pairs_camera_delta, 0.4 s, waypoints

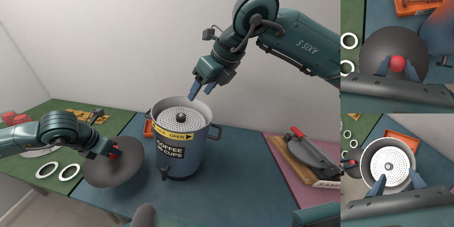R 94 -64 377, -24 53 81, 82 -34 46, 62. L -212 137 442, 16 51 85, 92 23 -31, 40. Base. Head -10 36. Camera 543, 0 -81 -59

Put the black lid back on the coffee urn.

R: position x=+125 y=-1 z=-22 rotation rx=+0.2 ry=+4.6 rz=+3.1 | L: position x=+2 y=-100 z=-71 rotation rx=+0.0 ry=-0.3 rz=-0.2 grip=-10 | base forward=+0 left=+0 turn_left=+0.0 | head pan=+0.0 tilt=-0.1
